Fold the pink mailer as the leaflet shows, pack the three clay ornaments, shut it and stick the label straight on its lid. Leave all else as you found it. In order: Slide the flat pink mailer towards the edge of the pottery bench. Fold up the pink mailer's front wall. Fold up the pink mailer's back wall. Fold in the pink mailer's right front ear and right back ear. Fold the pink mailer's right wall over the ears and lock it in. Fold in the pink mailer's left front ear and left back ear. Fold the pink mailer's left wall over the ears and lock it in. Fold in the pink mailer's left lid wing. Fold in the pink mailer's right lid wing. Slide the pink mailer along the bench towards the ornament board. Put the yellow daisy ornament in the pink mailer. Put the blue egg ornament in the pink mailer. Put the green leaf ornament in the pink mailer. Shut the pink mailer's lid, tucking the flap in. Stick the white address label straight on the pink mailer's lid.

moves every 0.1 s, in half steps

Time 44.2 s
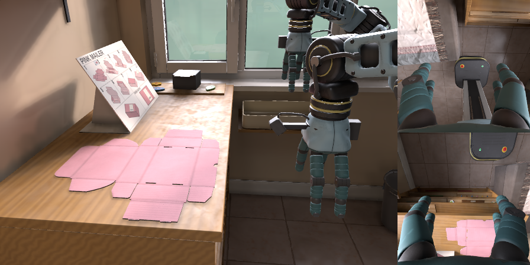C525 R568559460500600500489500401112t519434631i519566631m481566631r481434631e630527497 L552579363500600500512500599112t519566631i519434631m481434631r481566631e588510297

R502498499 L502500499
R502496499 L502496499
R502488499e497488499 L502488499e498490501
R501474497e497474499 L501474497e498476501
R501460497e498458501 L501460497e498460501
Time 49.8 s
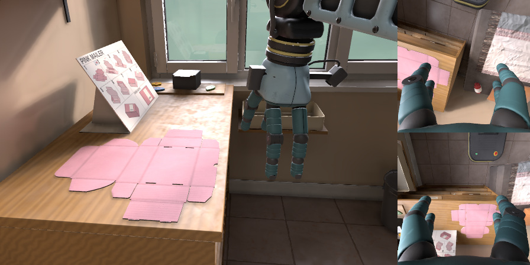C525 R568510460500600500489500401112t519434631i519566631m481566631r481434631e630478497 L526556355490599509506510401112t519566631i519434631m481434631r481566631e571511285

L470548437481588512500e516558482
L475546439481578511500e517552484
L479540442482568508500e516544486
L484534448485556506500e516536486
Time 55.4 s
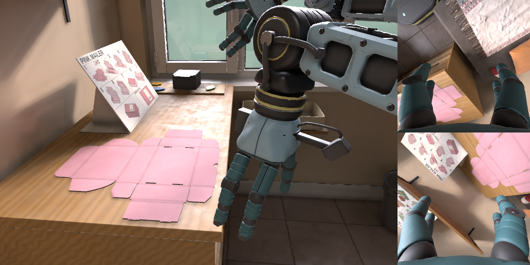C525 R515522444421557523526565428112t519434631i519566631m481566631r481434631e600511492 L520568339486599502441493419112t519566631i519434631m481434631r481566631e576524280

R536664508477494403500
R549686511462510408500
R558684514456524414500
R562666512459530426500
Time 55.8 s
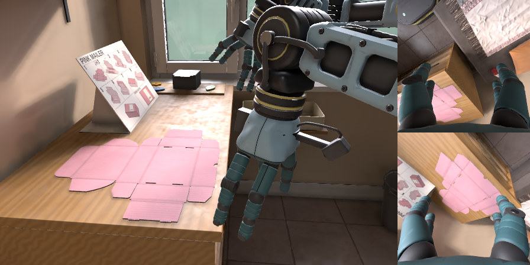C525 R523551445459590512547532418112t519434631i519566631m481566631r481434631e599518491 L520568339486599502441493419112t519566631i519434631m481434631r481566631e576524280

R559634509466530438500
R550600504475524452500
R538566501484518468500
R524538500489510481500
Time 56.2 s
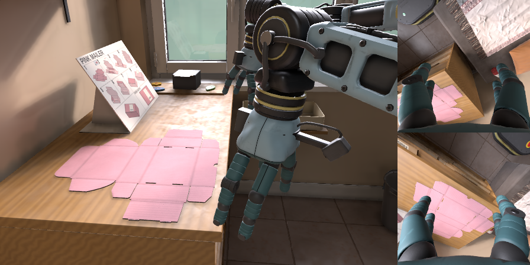C525 R531567446484599503541509409112t519434631i519566631m481566631r481434631e600524490 L520568339487599502441493419112t519566631i519434631m481434631r481566631e576524280

hold
R507506501498502496500
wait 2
R502498499
hold
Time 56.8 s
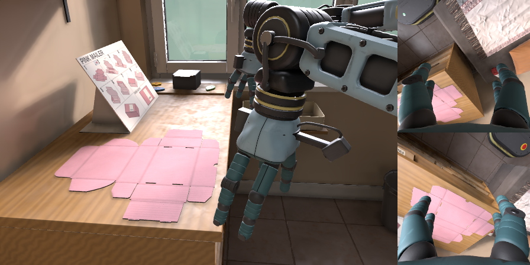C525 R532568446486599501539507408112t519434631i519566631m481566631r481434631e600525490 L520568339487599502441493419112t519566631i519434631m481434631r481566631e576524280

hold
R502496499
hold
hold
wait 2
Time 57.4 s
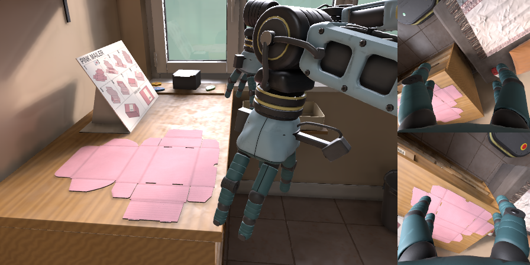C525 R532568446486599501539507408112t519434631i519566631m481566631r481434631e600525490 L520568339487599502441493419112t519566631i519434631m481434631r481566631e576524280

B503497500
B510489499
B520479499
B530469498
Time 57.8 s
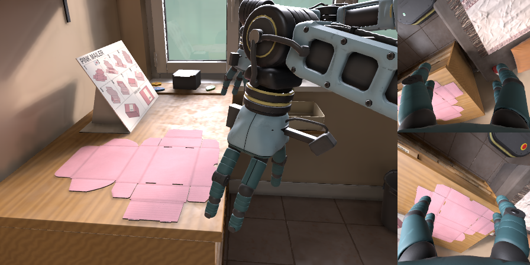C525 R528567451486599502539507408112t519434631i519566631m481566631r481434631e597525495 L516568344486599502441493420112t519566631i519434631m481434631r481566631e572524285

B537461497
B541455497
B543454497
B542455497
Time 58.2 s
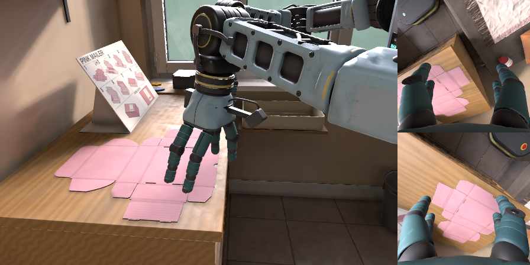C525 R513568474486599502538507408112t519434631i519566631m481566631r481434631e583525514 L500568367487599502440493420112t519566631i519434631m481434631r481566631e557524304

B538460497
B532466498
L505498496 B524475499
R506496493 B514485499
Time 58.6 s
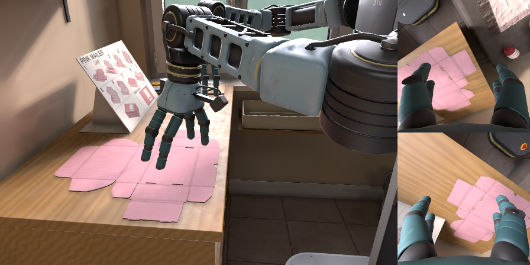C525 R502568489487599501538506408112t519434631i519566631m481566631r481434631e572525531 L489568383487599501440493420112t519566631i519434631m481434631r481566631e545524321

hold
hold
hold
hold
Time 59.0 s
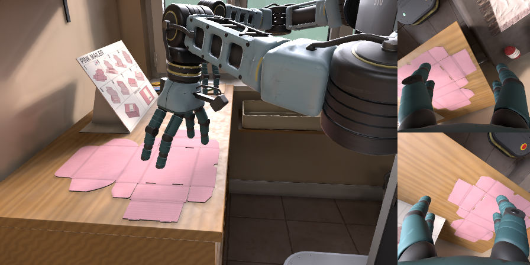C525 R503567488486599502538507408112t519434631i519566631m481566631r481434631e572525533 L489568382486599502440493420112t519566631i519434631m481434631r481566631e544524322

hold
hold
hold
hold
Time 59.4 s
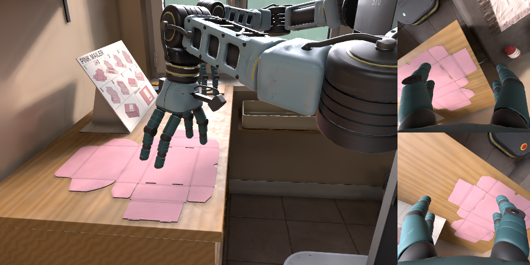C525 R503568489486599502538507408112t519434631i519566631m481566631r481434631e571525532 L489568382487599502440493421112t519566631i519434631m481434631r481566631e544524322

hold
hold
hold
E506506
E524525
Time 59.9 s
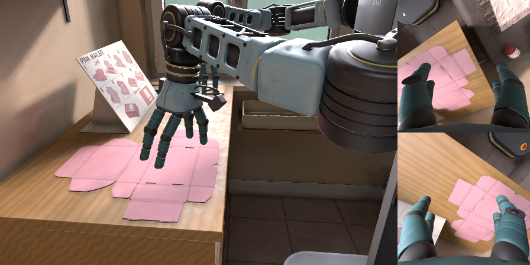C525 R503568489486599502538507408112t519434631i519566631m481566631r481434631e571525532 L489568382487599502440493420112t519566631i519434631m481434631r481566631e544524322

E544546
E553555
E542544
hold
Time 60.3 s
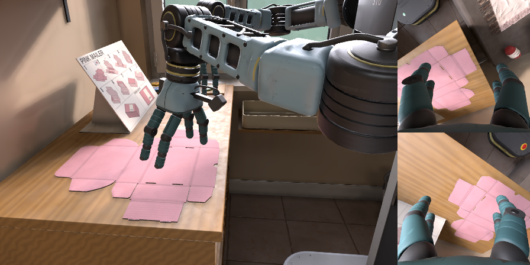C525 R503568489486599502538507408112t519434631i519566631m481566631r481434631e571525532 L489568382487599502440493420112t519566631i519434631m481434631r481566631e544524322

hold
hold
hold
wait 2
R465502487493506506500t500504500i500495500m500495500r500505500 L468502521507494503500t500495500i500505500m500505500r500495500
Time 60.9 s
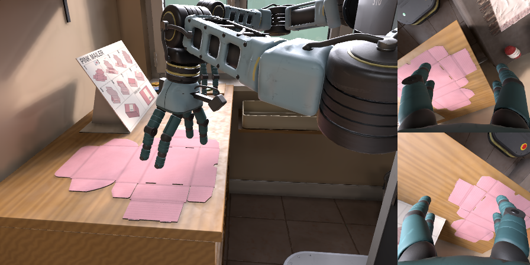C525 R503568489486599502538507408112t519434631i519566631m481566631r481434631e571525532 L489568382487599502440493420112t519566631i519434631m481434631r481566631e544524322

R425506475488512509500t500512500i500488500m500488500r500512500 L433508541515490505500t500488500i500512500m500512500r500488500
R392516466482516512500t500512500 L402516560522484508500t500488500i500512500m500512500r500488500
R380526464480518512500t500503500i500495501m500495501r500505501 L391526564524482509500t500489500i500511500m500511500r500489500
R384540463479518515500t500512502i500481502m500481502r500520502 L393538564524482509500t500489500i500511500m500511500r500489500
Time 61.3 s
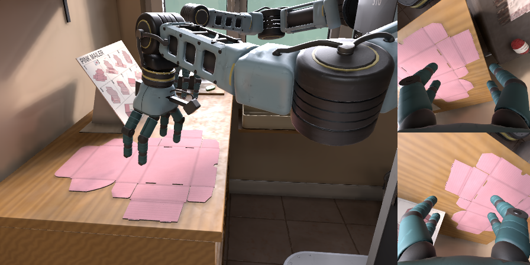C525 R487571484482598494530500405095t519444631i519555632m481555632r481445632e565526526 L474571391484598511446500416089t519552631i519447631m481447631r481553631e539526331

R391552466477518517500t500504501i500495501m500495501r500505501 L400550560525482511500t500489500i500511500m500511500r500489500
R404568471477520517500t500514501i500480501m500480501r500520501 L409566554525482511500t500489500i500511500m500511500r500489500
R415582475479520517500t500495498i500506498m500506498r500494498 L418582548525482511500t500490500i500511500m500511500r500489500
R433598482481518516500t500505499i500491499m500491499r500508499 L435598539523482511500t500497500i500504500m500504500r500496500
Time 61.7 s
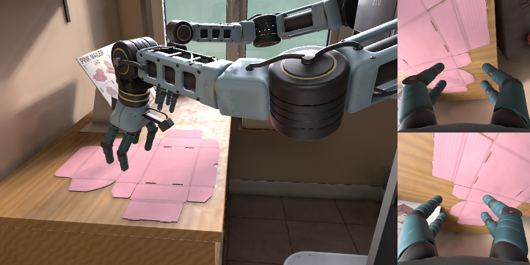C525 R471581479473595485521490403076t519452632i519544633m481544633r481456633e558531516 L460581400478595522454510412063t519539631i519459631m481459631r481541631e535530342

R448608485483516516500t500493499i500511498m500511498r500489498 L449610529521484510500t500489498i500518498m500518498r500482498
R467618489t500496499 L467622519514488509500t500498500i500502500m500502500r500498500
R482618494493508508500 L480622512t500487498i500518497m500518497r500482497
R493594497497504505500 L491596506t500503500i500496500m500496500r500504500
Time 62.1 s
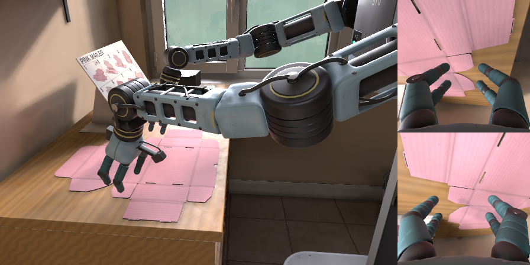C525 R465598477468593481516485402088t519448631i519552632m481552632r481449632e557537509 L454599403474592527459515410044t519530630i519471631m481471631r481529631e535537350

R498562500 L498562502t500503500i500496500m500496500r500504500
R502534500 L502534500
R504520499 L504518499
L504512499
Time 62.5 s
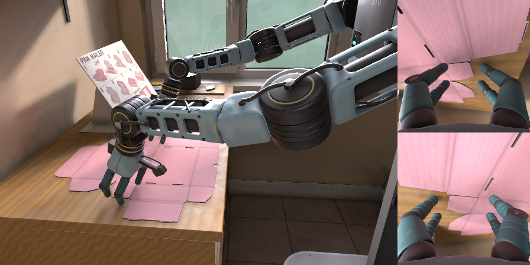C525 R465605477467592480516485402089t519447631i519553631m481553631r481448631e557540506 L454605404473592527459515410055t519536631i519464631m481464631r481536631e536540354

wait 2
L502504500
Lt500501501
hold
Rt501500501 L504504499
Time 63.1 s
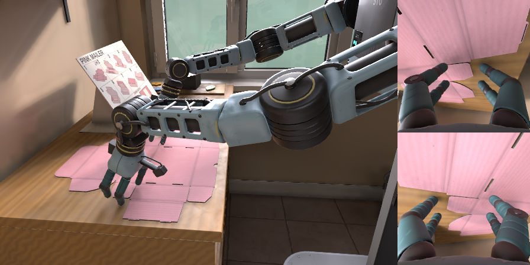C525 R465605477466592481516485402089t518447631i519553631m481553631r481448631e557541506 L454605403472592527459514410055t518535631i519464631m481464631r481536631e536540354

R510502500 L512504497t501502501
R520502498 L522504495
R538504496e522506536 L539504492e513508454
R556504492e531508549 L557504490e520510439
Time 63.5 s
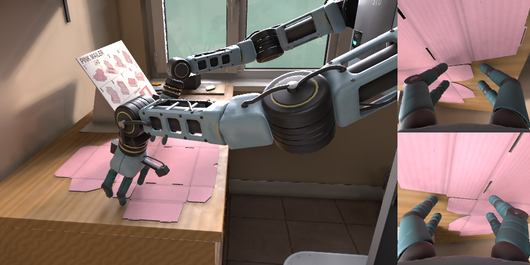C525 R467605477466592481516486402090t518446631i519553631m481553631r481448631e558541508 L456605403472592527459514410056t518536631i519464631m481464631r481536631e537541351

R574504490t501501500 L573506488t501501500e525510427
R585504488 L585506488
R596504488t501502500 L595506486
R599504487 L601506487t501500500
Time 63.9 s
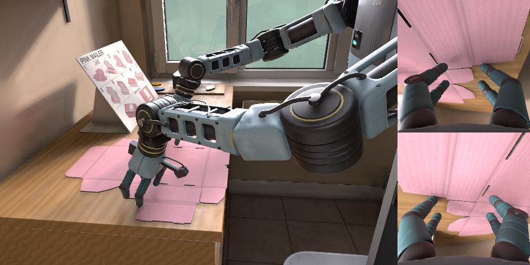C525 R478605475466592481516486402090t518446631i519553631m481553631r481448631e566542518 L467605402471592527459513410057t518537631i519464631m481464631r481536631e541542339

R601504487 L601506487
R597504485 L598506487503500495500
R589504487 L587506487
R576504490 L576506490t501499500
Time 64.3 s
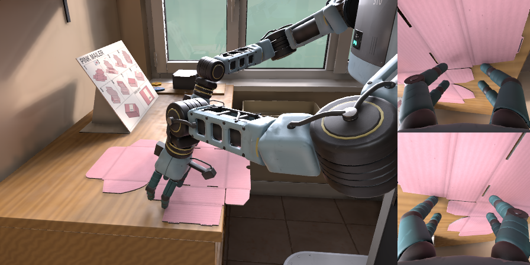C525 R492605473465592481516486402090t519447631i519553631m481553631r481448631e574543526 L481605400472592527459514410057t519537631i519464631m481464631r481536631e547543328

R554504493 L554506493
hold
hold
Rt501502500
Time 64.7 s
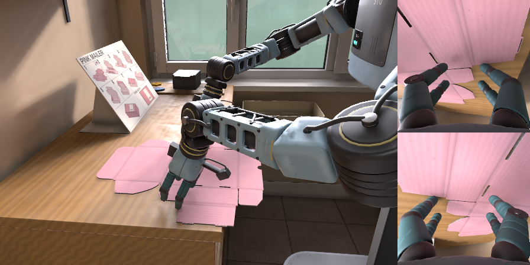C525 R499605473466592481516486402090t518446631i519553631m481553631r481448631e578543529 L487605399472592527459514410056t519536631i519464631m481464631r481536631e550543325

hold
hold
R506476482502508489500 L504492499t500488500i500512500m500512500r500488500
R508454461506516478500 L508480500
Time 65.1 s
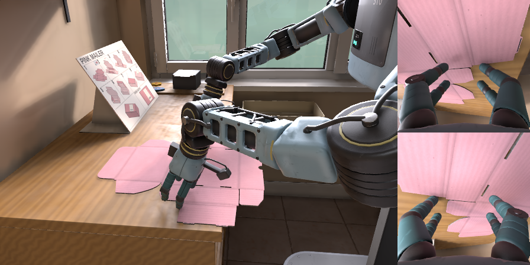C525 R499604472468593482514486402089t519448631i519553631m481553631r481448631e577543529 L488605399473592527459514410047t519531631i519468631m481468631r481532631e550543325

R511444434510522471500 L530474508502496500500t500488500i500512500m500512500r500488500
R515456415513524466500t499499501 L559474516504490499500t500496499i500506499m500506499r500494499
R516480404515524466500t499499500 L580480522512470497500t500489497i500518495m500518495r500482495
R518506400515524464500 L590484528520450498500t500496499i500506498m500506498r500494498
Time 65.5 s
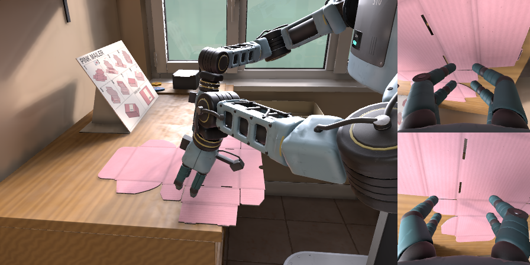C525 R501598459483598492500491400089t519447631i519553631m481553631r481447631e567543519 L496601401471592528466518407021t519520630i519482629m481482629r481518629e552542322

R514534413515526466500 L590486528526432497500t500489497i500516495m500516495r500484495
R511556428514524468500 L590486530530424496500t500504502i500493503m500493503r500507503
R509558455510518478500 L588488528532420495500r500507503
R505548476505510487500e484508454 L588488528534420495500i500490503m500490503r500510503
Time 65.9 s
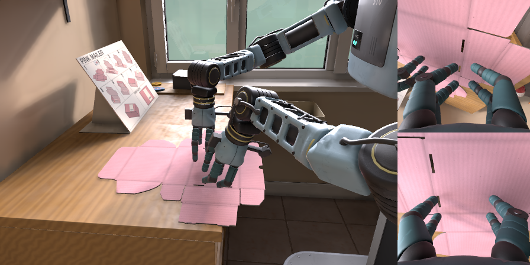C525 R503606449499600500487499401089t518447631i519553631m481553631r481447631e559545504 L509599405461588528505532405024t519521631i519481631m481481631r481519631e558546319

R505536493 L590490528534420495500
R502528500 L590492528532418495500e536552517
L590494528532418495500e536556527
R502520502 L587498526532418495500
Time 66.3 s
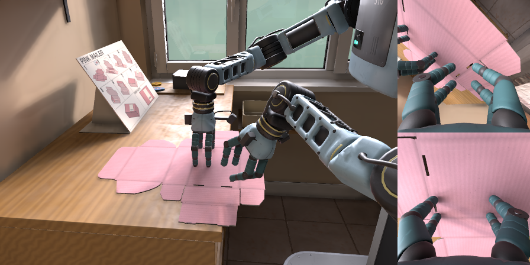C525 R503608448500600500486500401089t518447631i519552631m481552631r481447631e558545501 L523598409452584524543546423028t519522631i519478631m481478631r481522631e564554321

L587504526532418495500
Ri500501500 L585510527532418495500
L580522530532418495500
Rm500501500 L573538534532420495500
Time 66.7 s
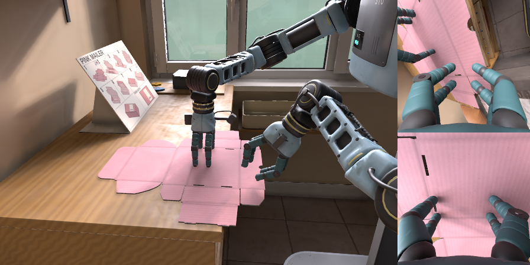C525 R503608448500600500486500401089t518447631i519552631m481552631r481447631e558545501 L536600413445582516571555457028t519522631i519478631m481478631r481522631e572565329

Ri500502500m500502500 L559556535528430496500
L539568537522442495500e549546559
L498556531514462497500
Rt500500501 L460530523
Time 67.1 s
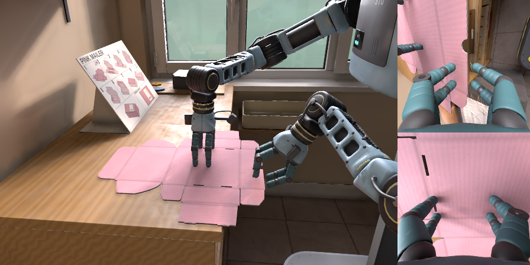C525 R503608448500600500486500401089t518447631i519552631m481552631r481447631e558545501 L540609418443582508581557486028t519522631i519478631m481478631r481522631e580573338

Ri500502500 L452492514
L459462507
L466440505
Ri500503500m500503499 L462432506500500502500r500498500
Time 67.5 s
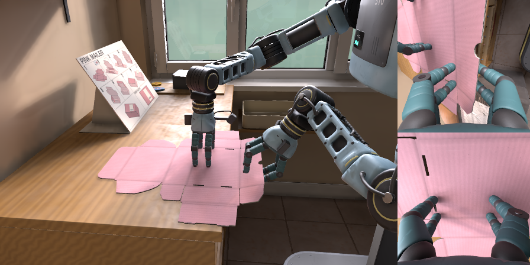C525 R503608448500600500486500401089t518447631i519553631m481552631r481447631e558545501 L534604419444582508581557488031t519525632i519478631m481478631r481525631e578573341

L451436508501500506500t500497499
Rt500501500 L441444511503500514500t500495498i500504499m500504499r500494498e464490512
Rm500501500 L437460509503500524500t500491498i500510498m500510498r500488497
Rm500499500 L433474510505500534500t500487496i500515495m500515495r500482494
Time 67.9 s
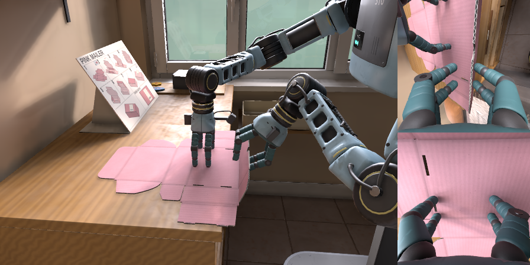C525 R503608448500600500486500401090t518447631i519553631m481555630r481447631e557545500 L526596421438578509577563489024t519523631i519483630m481483630r481523631e573572343

L439490509506500538500t500486496i500516494m500516494r500480493
L446500507506502538500t500492498i500506498m500506498r500489497
Rm500499501 L458508505504502530500t500498500i500498501m500498501r500497500
Rm500499501 L470510504503502524500t500501501i500493503m500493503r500503502
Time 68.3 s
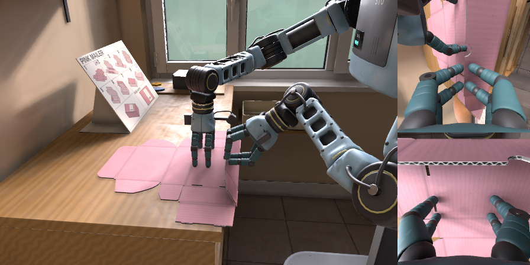C525 R503608448500600500485500401090t518447631i519554631m481554631r481447631e557545500 L518596422425565511565576491009t519516629i519491627m481491627r481511628e572571342

L480508502t500508502i500486504m500486504r500512504
Ri500501501 L488504501t500508502
Rm500498501 L494500499498500502500t500508502
Ri500500501 Lt500507502
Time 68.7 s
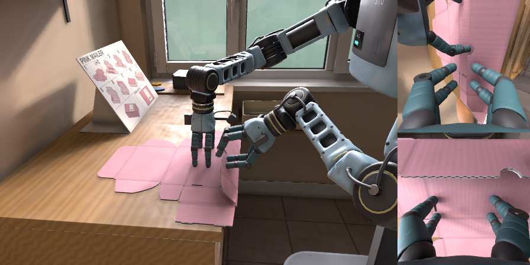C525 R503608448500600500485500401090t518447631i519554631m481554631r481447631e557545501 L517596422422562512561579491026t519521630i519479630m481480630r481520631e572571341

Lt500506502r500504501
Rt501500501r500501500 Lr500502501
R500500500500500500500 L498500500500500500500r500501500
Rm500498500
hold
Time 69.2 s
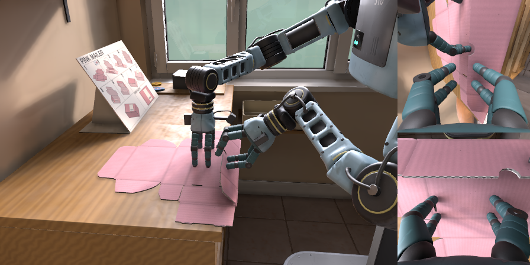C525 R503608448501600500486500401090t519447632i519554632m481553631r481447631e557545500 L516595422422562512561578491029t519524632i519479631m481479631r481523631e572571341

R500502502m500498500 Lr500499500
Ri500500499 L502502500t500502501
Rt499499500i500502499
R503508503t499503500i500495501m500493501r500507501 L502506500t500501501
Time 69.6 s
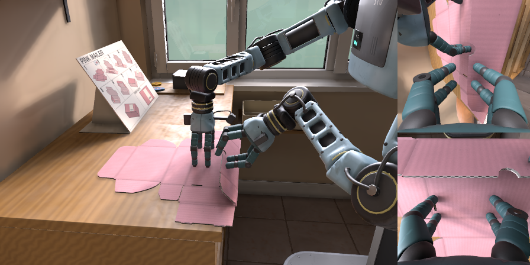C525 R503608448500600500486500401091t519447632i519554631m481552631r481447631e557545501 L516595422422562512561578492029t518524632i519479631m481479631r481522631e572571341

R505518505t499508500i500488501m500487501r500514501 L500508498t500501500
R505520505t500510501i500485502m500484501r500516501 L505496497497500495500t500501500
R505522505i500487501m500488501r500511501 L511478496495500485500t500501500
R505522503500500500500t500504501i500492501m500495501r500505501 L514456489496500480500
